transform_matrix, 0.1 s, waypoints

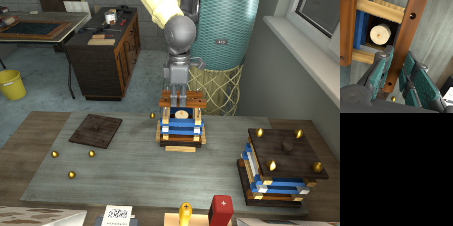R 691 -183 1068, 0 1 -100, 100 6 0, 21. Base. Camera 1261 -151 1514, -74 -8 -67, -11 99 0
matrix: -0.060 0.998 -0.001 0.691 0.998 0.060 0.005 -0.183 0.005 0.000 -1.000 1.068; gripper: 0.021
base: 0.000 0.000 0.000

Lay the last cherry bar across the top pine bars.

matrix: -0.060 0.998 0.001 0.694 0.998 0.060 0.005 -0.183 0.005 0.001 -1.000 1.065; gripper: 0.000
